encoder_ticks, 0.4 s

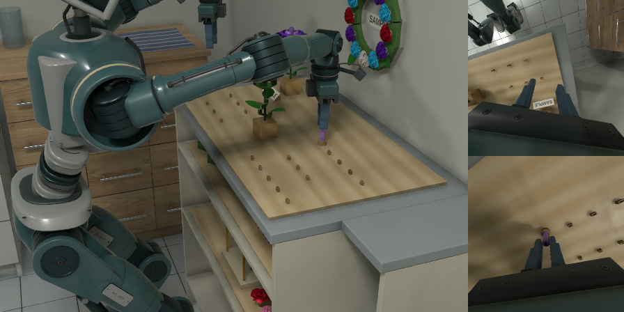R joints 108 15 -118 62 -63 80 58, 582 -118 70, 0 0 -100, -31 -95 0, 15. L joints 100 60 -75 98 99 -112 -173, 445 323 179, 1 -1 -100, 54 84 0, 41. Torso joints 312. Base. Camera -158 -1390 713, 32 83 -45, 93 -37 -2
3280,2221,709,2750,1326,2953,2703,15,3184,2729,1192,3158,3169,777,83,41,312,0,0,2048

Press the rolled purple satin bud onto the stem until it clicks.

3285,2221,712,2748,1329,2960,2701,10,3184,2729,1192,3158,3169,777,83,41,312,0,0,2048
